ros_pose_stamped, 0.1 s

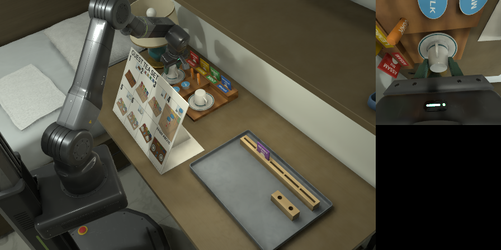R 547 417 69, -9 40 -91, -98 -21 1, 50. Base. Camera 187 -904 1126, 20 66 -72, 92 -38 -10
pose: {position: {x: 0.5471, y: 0.4173, z: 0.0687}, orientation: {x: -0.759, y: 0.616, z: 0.165, w: 0.128}}
gripper: {position: 0.0496}
base: {forward: 0.0000, left: 0.0000, turn_left: 0.000}

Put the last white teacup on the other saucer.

pose: {position: {x: 0.5470, y: 0.4171, z: 0.0646}, orientation: {x: -0.759, y: 0.616, z: 0.165, w: 0.128}}
gripper: {position: 0.0400}
base: {forward: -0.0001, left: 0.0001, turn_left: 0.000}
